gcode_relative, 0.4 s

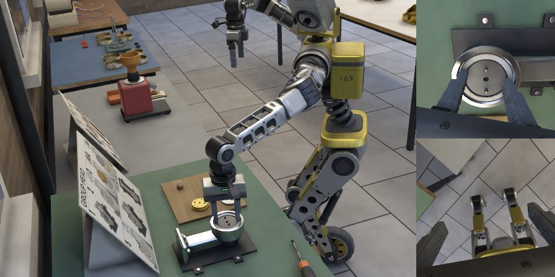R 341 9 1131, 0 0 -100, 0 -100 0, 110. L 213 733 931, 0 0 -100, 94 34 0, 47. Base. Camera -104 1718 1709, 29 -84 -46, -95 -28 -10

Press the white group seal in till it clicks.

T2 G91 G1 X-0.2 Y0.2 Z-11.4
